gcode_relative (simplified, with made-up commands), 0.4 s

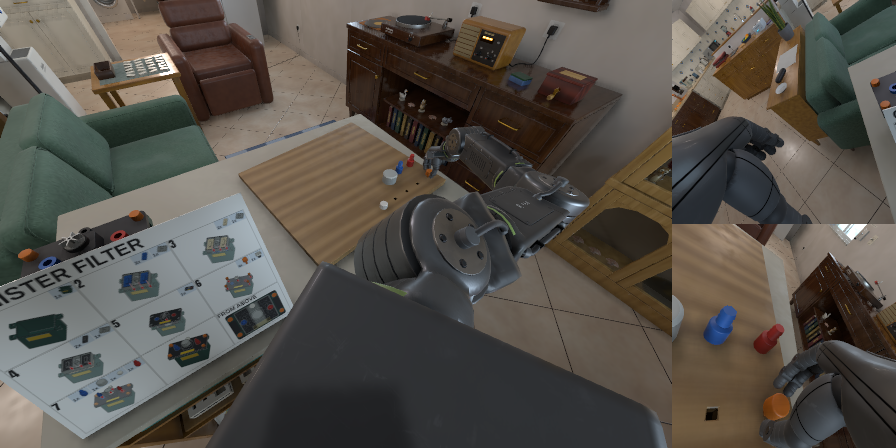R 102 -793 865, 0 0 -100, 50 -86 0, 32, tips 13 17 104, 20 61 106, 5 61 105, -8 33 56, -18 33 50. L 514 242 1244, 0 0 -100, -100 0 0, 81, tips 13 10 103, 18 -89 104, 3 -90 105, -11 -90 102, -24 -88 86. Base. Head -63 52. Camera 85 -69 1404, 28 -55 -78, -89 -45 0

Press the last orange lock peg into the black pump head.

T1 G91 G1 X-0.1 Y0.0 Z-0.6 A0.0 B0.0 C0.0 S26.3
T1 M100 (thumb) -0.1 3.2 0.0
T1 M100 (index) 0.0 -5.0 0.0
T1 M100 (middle) 0.0 -3.9 0.0
